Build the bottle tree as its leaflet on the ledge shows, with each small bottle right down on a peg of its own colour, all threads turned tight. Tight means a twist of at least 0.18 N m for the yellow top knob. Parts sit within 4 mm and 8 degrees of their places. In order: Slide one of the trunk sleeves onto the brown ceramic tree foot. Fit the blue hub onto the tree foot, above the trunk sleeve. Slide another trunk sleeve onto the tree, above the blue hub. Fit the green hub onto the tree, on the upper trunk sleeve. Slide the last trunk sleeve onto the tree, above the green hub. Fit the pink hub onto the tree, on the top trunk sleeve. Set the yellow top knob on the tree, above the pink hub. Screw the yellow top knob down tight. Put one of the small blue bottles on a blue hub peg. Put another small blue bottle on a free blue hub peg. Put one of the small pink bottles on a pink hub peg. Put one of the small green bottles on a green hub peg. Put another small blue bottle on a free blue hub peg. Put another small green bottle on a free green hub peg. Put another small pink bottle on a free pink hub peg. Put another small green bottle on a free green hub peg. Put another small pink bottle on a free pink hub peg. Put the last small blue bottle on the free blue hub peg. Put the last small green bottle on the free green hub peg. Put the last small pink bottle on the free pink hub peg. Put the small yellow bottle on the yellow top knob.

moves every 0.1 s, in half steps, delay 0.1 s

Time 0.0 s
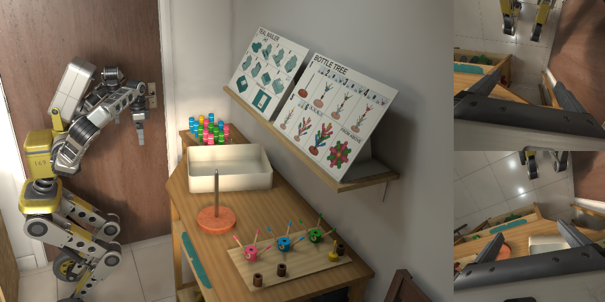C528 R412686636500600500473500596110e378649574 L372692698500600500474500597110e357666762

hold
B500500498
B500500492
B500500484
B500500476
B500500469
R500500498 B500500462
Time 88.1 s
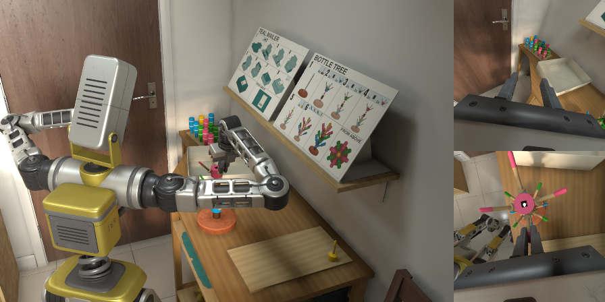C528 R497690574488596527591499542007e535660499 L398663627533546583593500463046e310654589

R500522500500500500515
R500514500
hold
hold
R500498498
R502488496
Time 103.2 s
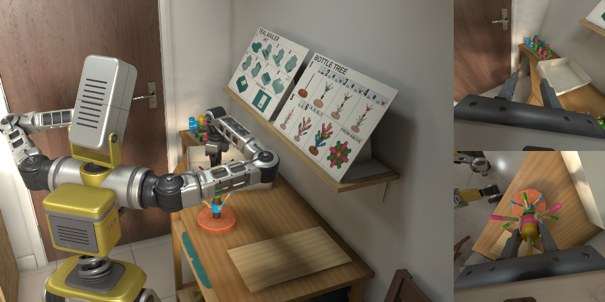C528 R491694587500600500520500598039e530656528 L398663627532546583593500463046e310654589

R500500500500392500500
R500500500498392500500e500502502
R500502500498392500500
R500500500500392500500
R500500500500392500500
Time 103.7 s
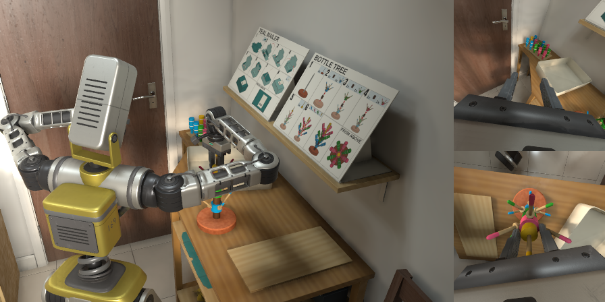C528 R491694587500600500428500569039e530657529 L398662627533546583593500463046e310654589

R500500500498392500500e500496500
R500500500498392500500
R500500500500400500500
R500500500500438500500
R500500500500478500500
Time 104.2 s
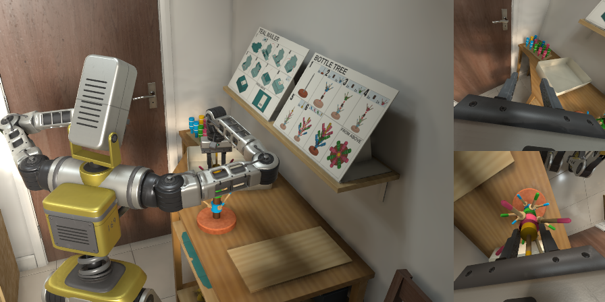C528 R491694587500600500403500478039e530658529 L398663627533546583593500463046e310654589

hold
R500500500500500500484
hold
hold
hold
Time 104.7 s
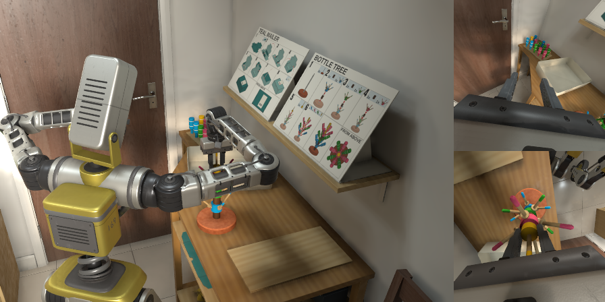C528 R491694587500600500405500468031e530658529 L398663627532546583593500463046e310654589

R498500500500508500500
R498500500500544500500
R498500500500584500500
R498500500500604500500
R498500500500608500500
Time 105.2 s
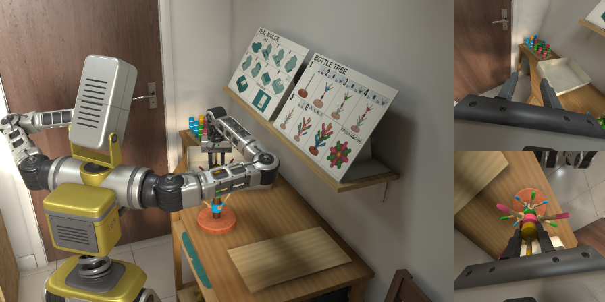C528 R491694587500600500402500519031e530658529 L398663627532546583593500463046e310654589

R498500500500610500500e500492498
R498500500502610500500
R498500500502608500500
R498500500500608500500
R498500500500608500500
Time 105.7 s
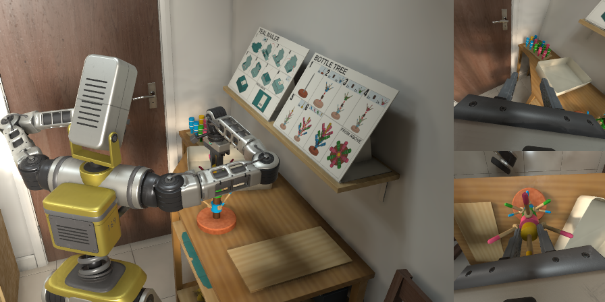C528 R491694587500600500464500593031e530657529 L398663627533546583593500463046e310654589

R498500500502608500500e500492496
R498500500502610500500
R498500500500610500500
R498500500500608500500
R498500500502608500500
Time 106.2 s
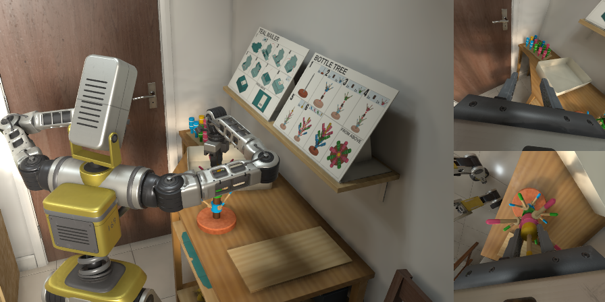C528 R491694587500600500560500580031e530656528 L398663627532546583593500463046e310654589

R498500500502608500500e500492496
R498500500500608500500
R498500500500608498500
R498500500500608498500
R498500500500610500500e500494498
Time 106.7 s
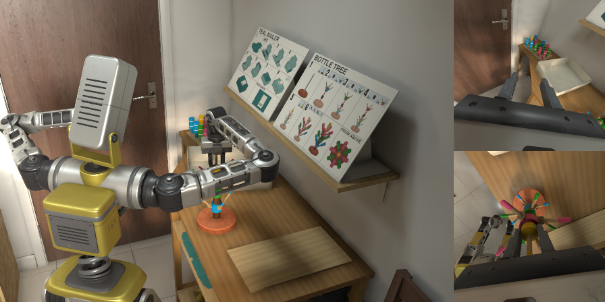C528 R491694587500600500600500493031e530655528 L398663627532546583593500463046e310654589

R498500500500610500500
R500500500500608498500
R500500500500608498500
R500500500500608498500e500490496
R500500500500608500500
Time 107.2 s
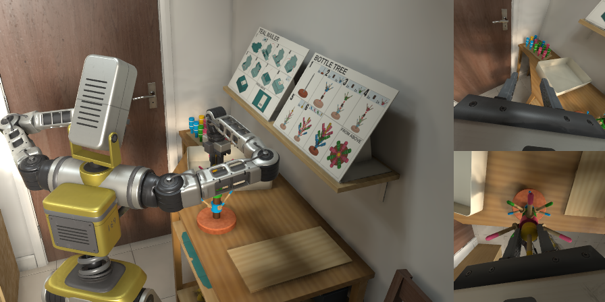C528 R491695587500600500547500412031e530653528 L398663627533546583593500463046e310654589

R500500500500608500500
R500500500500608500500
R498500500500608498500
R498500500500600498500
R500500500500562500500
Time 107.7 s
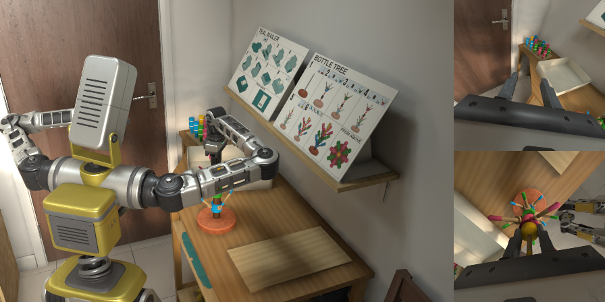C528 R491695587501600499460500408031e530652528 L398663627532546583593500463046e310654589

R500500500502524500500
hold
R498500500500500500500
hold
R498500500500500500510
R500500500500500500508
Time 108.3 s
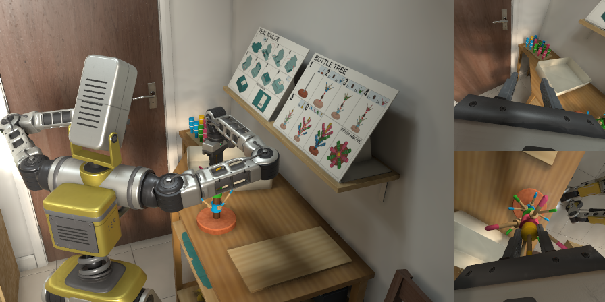C528 R491695587501600500443500418041e530652528 L398663627533546583593500463046e310654589

R500500500
hold
R500500500500492500500
R500500500500454500500e500496498
R500500500500414500500
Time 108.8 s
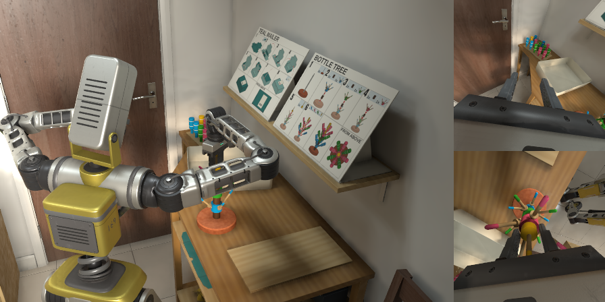C528 R491695587501600500449500414039e530652528 L398663627533546583593500463046e310654589

R500500500500396500500
R500502500500394500500
R500500500500392500500
R500500500498392500500e500502502
R500500500498392500500
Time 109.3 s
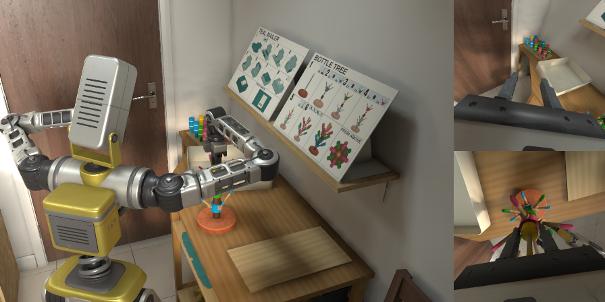C528 R491695587501600500550500414039e530653528 L398663627533546583593500463046e310654589

R500500500500392500500
R500500500500392500500
R500500500500392500500e500498498
R500500500500392500500
R500500500500392500500
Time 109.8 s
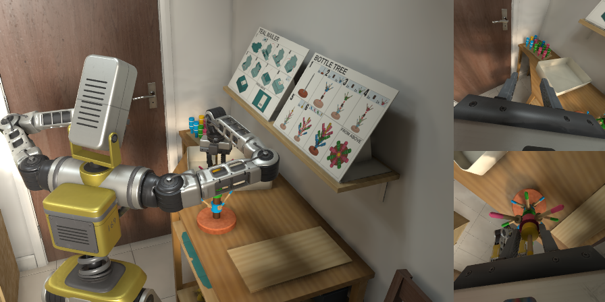C528 R491695587501600500599499486039e530654528 L398663627533546583593500463046e310654589

R500500500498392500500
R500500500498394500500
R500500500500394500500
R500500500500392500500e500500500
R500500500500392500500
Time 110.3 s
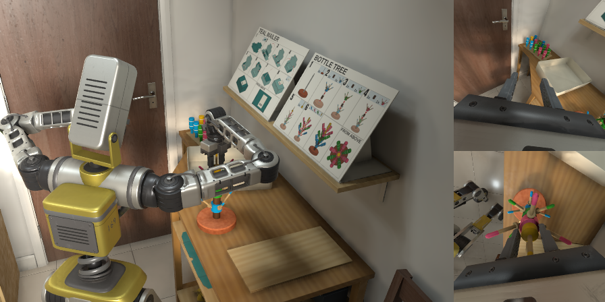C528 R491695587501600500557499582039e530656528 L398662627533546583593500463046e310654589

R500500500500392500500
R500500500498392500500
R500500500498392500500
R500500500498392500500e500498500
R500500500500392500500
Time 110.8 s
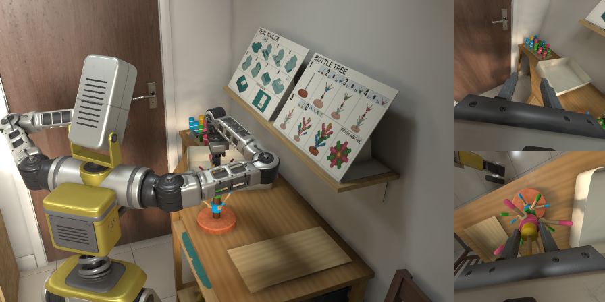C528 R491695587501600500460500592039e530657529 L398663627533546583593500463046e310654589

R500500500500392502500
R500502500498392502500
R500500500500392500500
R500500500500392500500
R500500498500392500500e500502500
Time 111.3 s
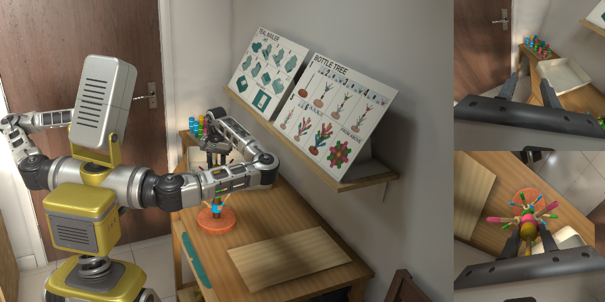C528 R491695587500600500401500516039e530658529 L398663627533546583593500463046e310654589

R500500500500400500500
R500500500500438500500
R500500500500478500500
hold
R500500500500500500484
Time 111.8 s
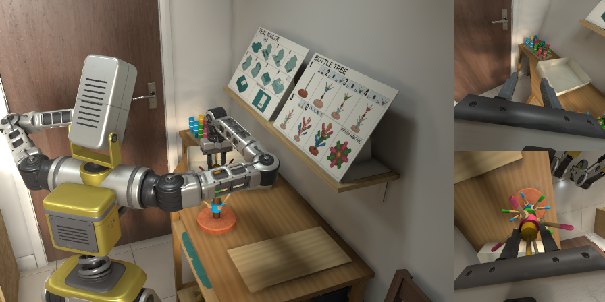C528 R491695587500600500405500468039e530659529 L398663627533546583593500463046e310654589

hold
hold
hold
R498500500500508500500
R498500500500544500500
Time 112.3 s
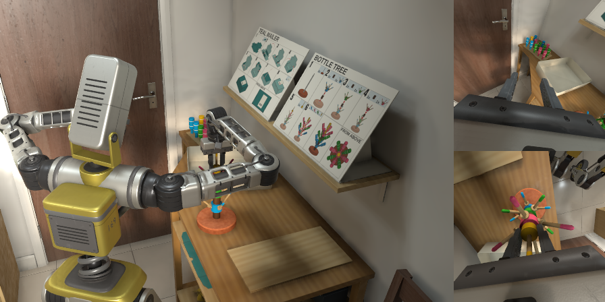C528 R491695587500600500405500470031e530659529 L398663627533546583593500463046e310654589

R498500500500584500490
R498500500500604500500e500488496
R498500500500608500500
R498500500500608500500
R498500500500608500500
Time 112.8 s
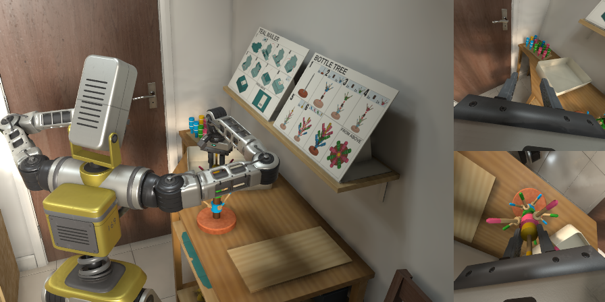C528 R491695587500600500417500556031e530657528 L398663627532546583593500463046e310654589

R498500500500608500500
R498500500500608500500
R498500500500608500500
R498500500500608500500e500492498
R498500500500610500500
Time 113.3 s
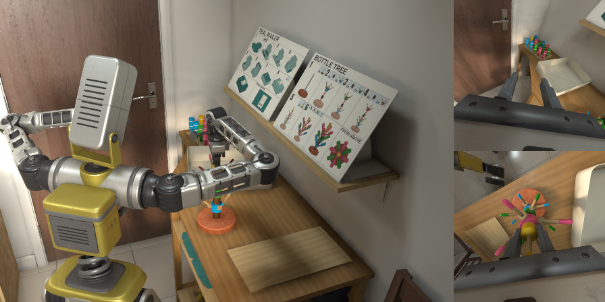C528 R491695587500600500503500600031e530656528 L398662627533546583593500463046e310654589

R498500500500610500500
R498500500500608500500
R498500500500608500500
R498500500500608500500e500494498
R498500500500608500500
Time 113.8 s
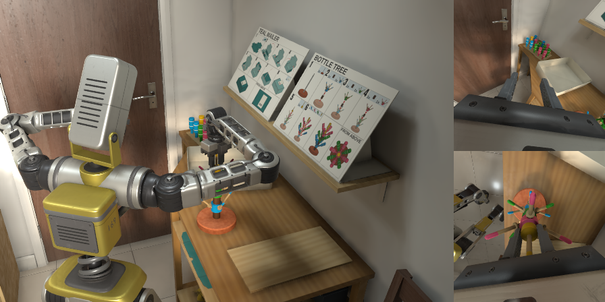C528 R491695587500600500586500550031e530655528 L398663627533546583593500463046e310654589

R498500500500608498500
R498500500500608498500
R500500500500608500500e500490496
R500500500500608500500
R498500500500608498500
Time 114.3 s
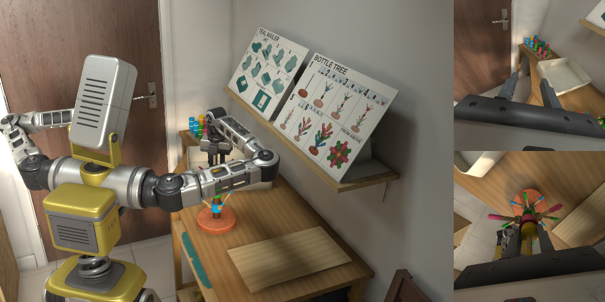C528 R491695587500600500589500454031e530654528 L398663627532546583593500463046e310654589

R498500500500608498500
R498500500500608500500
R498500500500608500500
R498500500500608500500e500490496
R498500500500608500500
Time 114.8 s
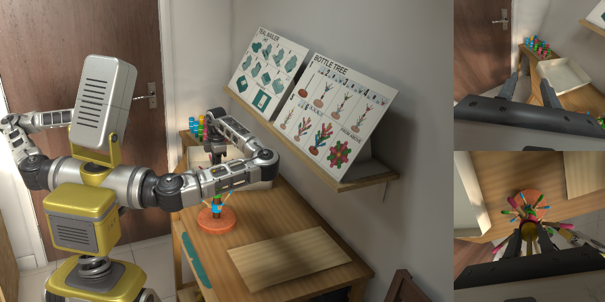C528 R491695587500600500508500400031e530653527 L398663627532546583593500463046e310654589

R498500500500608500500
R498500500500600500500
R498500500500562500500
R498500500500524500500
hold
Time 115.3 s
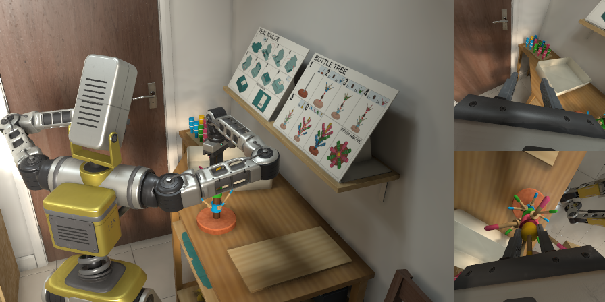C528 R491695587500600499444500417031e530652527 L398663627532546583593500463046e310654589

hold
R498500500500498500510
R498500500500498500508
R500500500
hold
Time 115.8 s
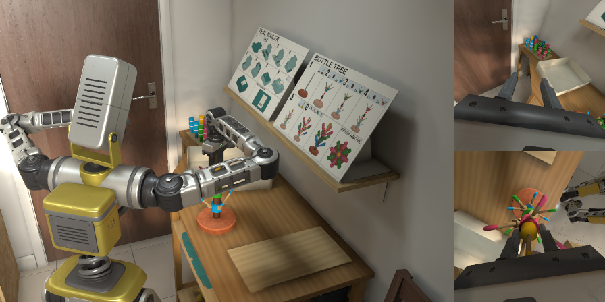C528 R491695587500600499443500418039e530652527 L398663627533546583593500463046e310654589

R502500500500492500500
R500500500500456500500
R500500500500416500500
R500500500500396500500e500500500
R500500500500392500500
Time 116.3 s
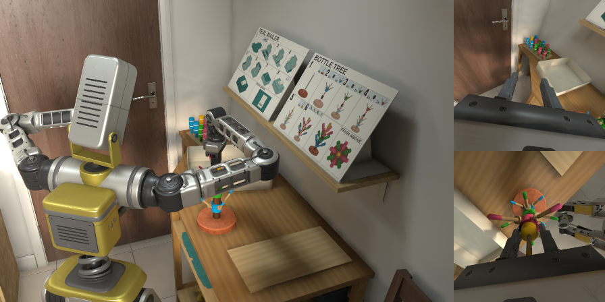C528 R491695587500600499492499400039e530653527 L398663627533546583593500463046e310654589

R500500500500392500500
R500500500500392500500
R500500500500392500500
R500500500500392500500e500502500
R500500500500392500500
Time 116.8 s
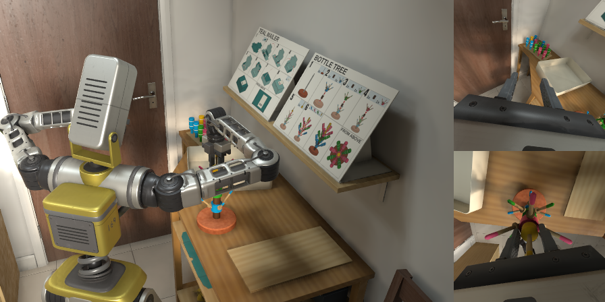C528 R491695587501600500580499440039e530654528 L398663627533546583593500463046e310654589

R500500500500392500500
R500500500500392500500
R500500500500392500500e500500500
R500500500500392500500
R500500500500392500500
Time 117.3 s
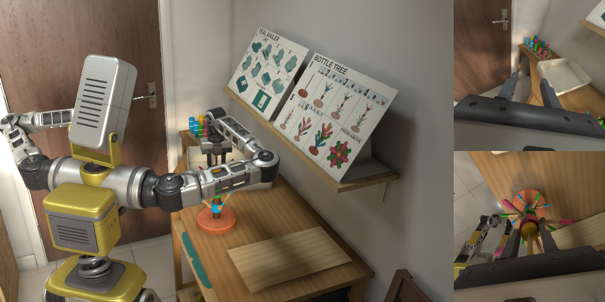C528 R491695587500600500593499536039e530655528 L398662627533546583593500463046e310654589

R500500500498394500500
R500500500498394500500
R500500500500392500500e500498498
R500502500500392500500
R500500500500392500500
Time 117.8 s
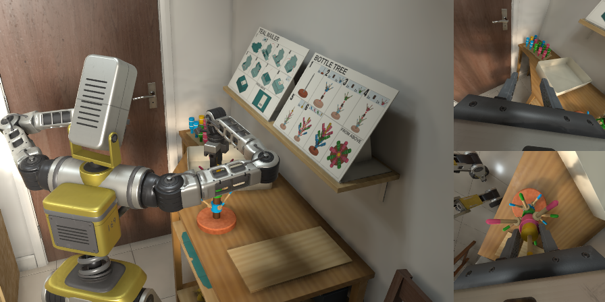C528 R491695587500600500520500598039e530656528 L398663627533546583593500463046e310654589

R500500500498392500500
R500500500498392500500
R500500500500392500500
R500500500500392502500
R500500500498392500500e500496500
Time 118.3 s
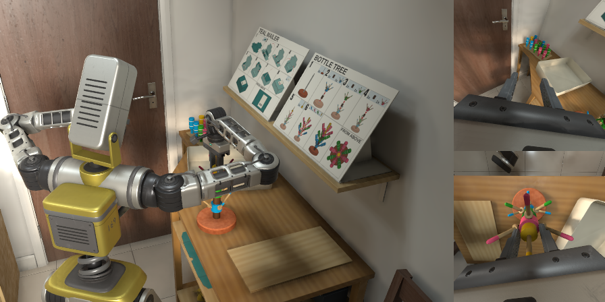C528 R491695587500600500428500569039e530658529 L398663627533546583593500463046e310654589

R500500500500392500500
R500500500500392500500
R500500500500392500500
R500500500500400500500
R500500500498438500500
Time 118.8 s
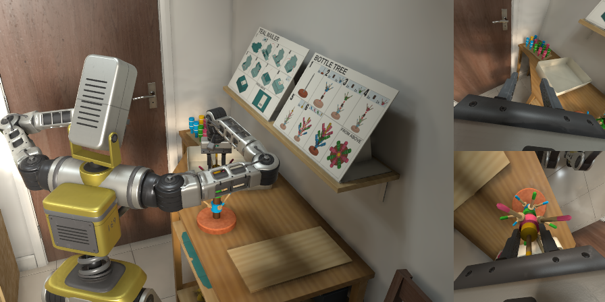C528 R491695587500600500403500478039e530658529 L398663627533546583593500463046e310654589

R500500500498478500500
R500500500500496500500
R500500500500500500484
hold
hold
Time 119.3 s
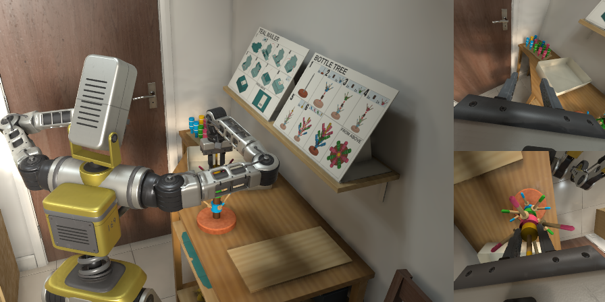C528 R491695587500600499405500468031e530659529 L398663627533546583593500463046e310654589

hold
R498500500500508500500
R498500500502544500490
R498500500502584500500
R498500500500604500500e500494498
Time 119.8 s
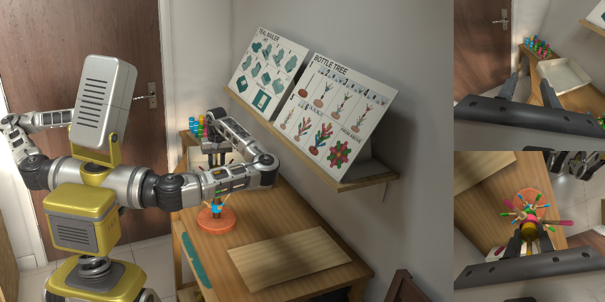C528 R491695587500600500400500499031e530659529 L398663627532546583593500463046e310654589

R498500500500608500500
R498500500500610500500
R500500500500608500500
R500500500500608500500e500488496
R500500500500608500500
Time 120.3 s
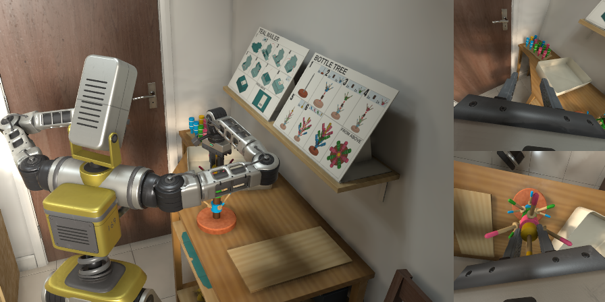C528 R491695587500600500446500584031e530657528 L398662627532546583593500463046e310654589

R498500500500608498500
R500500500500608498500
R500500500500608500500
R500500500500608500500
R500500500502608500500
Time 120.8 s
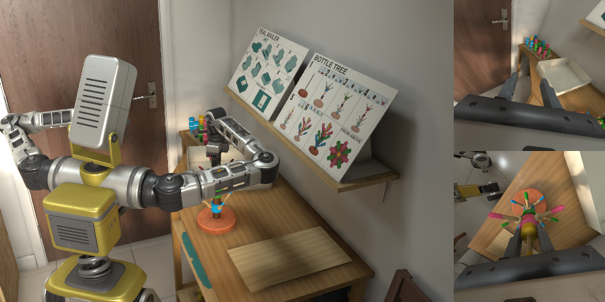C528 R491695587500600500533500594031e530656528 L398663627533546583593500463046e310654589

R498500500502608500500e500492496
R500500500500608500500
R500500500500608498500
R500500500500608498500
R500500500500608498500
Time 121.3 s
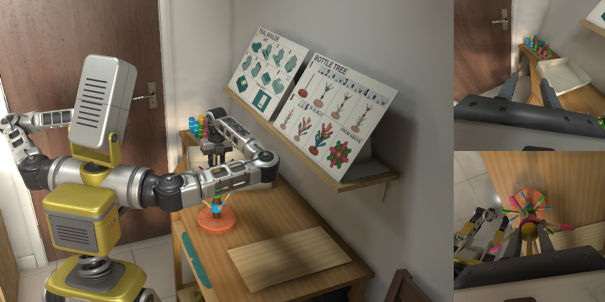C528 R491695587500600500599500513031e530655528 L398663627533546583593500463046e310654589

R500500500500608498500e500490496
R498500500500608498500
R498500500500608498500
R500500500500608498500
R500500500500608498500
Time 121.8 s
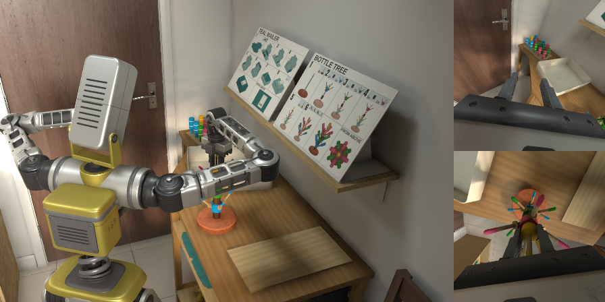C528 R491695587500600500571500430031e530654528 L398663627532546583593500463046e310654589

R498500500500608498500
R498500500500608500500e498488500
R498500500500608500500
R498500500500608500500
R498500500500600500500
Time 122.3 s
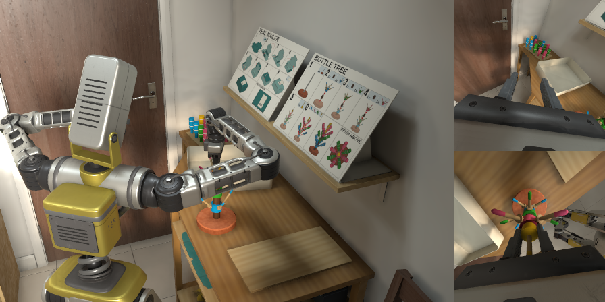C528 R491695587501600500469500405031e530652527 L398663627533546583593500463046e310654589

R498500500500562500500
R498500500500522500500
R498500500500504500500
hold
R498500500500500500510
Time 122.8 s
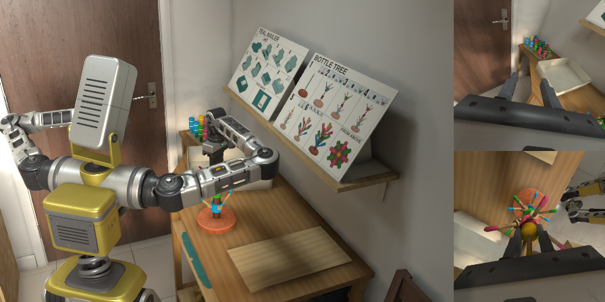C528 R491695587500600500443500418031e530652527 L398663627533546583593500463046e310654589

R498500500500498500508
hold
hold
R502502500500492500500
R500500500500456500500
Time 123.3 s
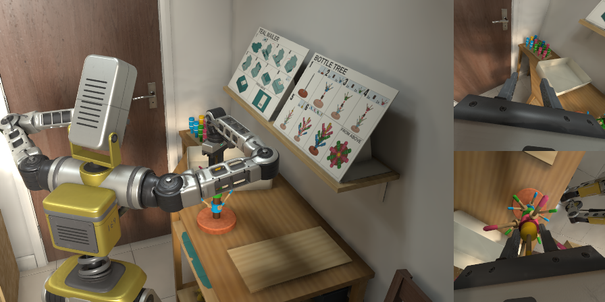C528 R491695587500600500444500417039e530652527 L398663627533546583593500463046e310654589

R500500500500416500500
R500500500500396500500
R500500500500392500500e500500500
R500500500500392500500
R500500500500392500500
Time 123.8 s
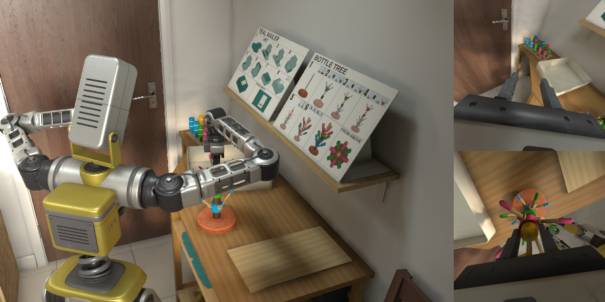C528 R491695587501600500532500405039e530653527 L398663627533546583593500463046e310654589

R500500500498392500500
R500500500500392500500
R500500500500394500500e500498498
R500500500500394500500
R500500500500392500500
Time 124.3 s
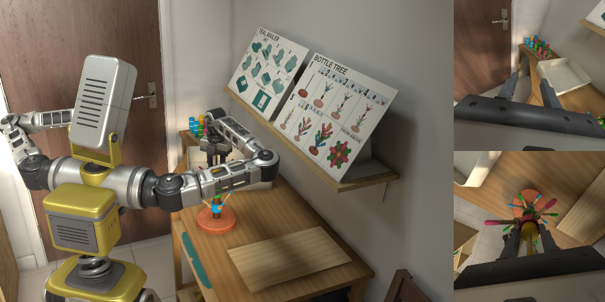C528 R491695587501600500597499476039e530654528 L398663627533546583593500463046e310654589

R500500500498392500500
R502500500498392500500
R500500500500392500500
R500500500500392500500
R500500500500392500500e500496498
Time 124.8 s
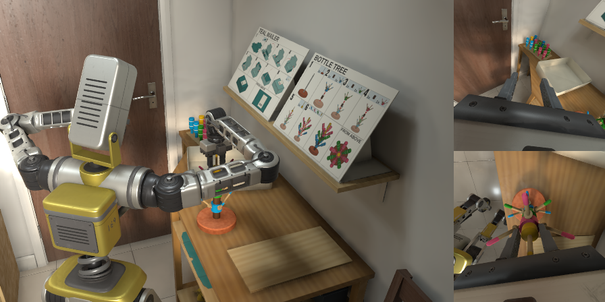C528 R491695587501600500572499569039e530656528 L398663627533546583593500463046e310654589

R500500500500392500500
R500500500500392500500
R500500500498392500500
R500500500498392500500
R500500500498392500500
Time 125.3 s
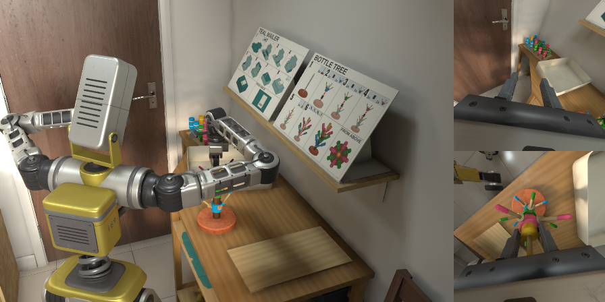C528 R491695587501600500480500598039e530657528 L398663627533546583593500463046e310654589

R500500500500392502500
R500500500500394502500e500502500
R500500500500394500500
R500500500500392500500
R500500500500392500500
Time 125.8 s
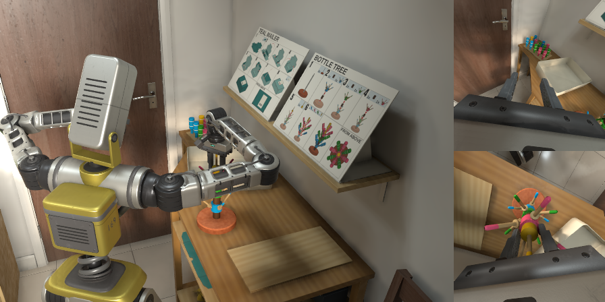C528 R491695587500600500411500545039e530658528 L398663627533546583593500463046e310654589

R500500500500392500500e500500500
R500500500500400500500
R500500500500436498500
hold
R500500500500496500500
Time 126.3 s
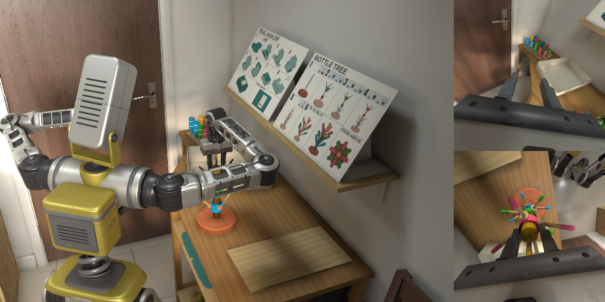C528 R491695587500600500405501468039e530659529 L398663627533546583593500463046e310654589

R500500500500500500485
hold
hold
hold
R498500500498508500500
R498500500500544500490
